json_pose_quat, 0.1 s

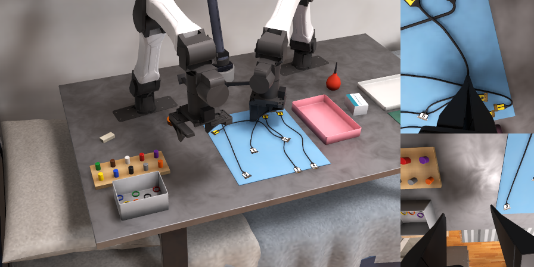R 400 -296 120, 7 0 -100, -3 100 0, 75. L 280 -42 12, 2 -1 -100, -75 66 -2, 0. Camera 1390 -771 919, -72 36 -59, 45 89 -1
{"right": {"position": [0.400, -0.296, 0.120], "rotation": [0.037, -0.013, 0.999, 0.000], "gripper": 0.075}, "left": {"position": [0.280, -0.042, 0.012], "rotation": [0.009, -0.410, 0.912, -0.009], "gripper": 0.000}}

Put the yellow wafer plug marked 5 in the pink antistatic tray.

{"left": {"rotation": [0.009, -0.410, 0.912, -0.010]}}
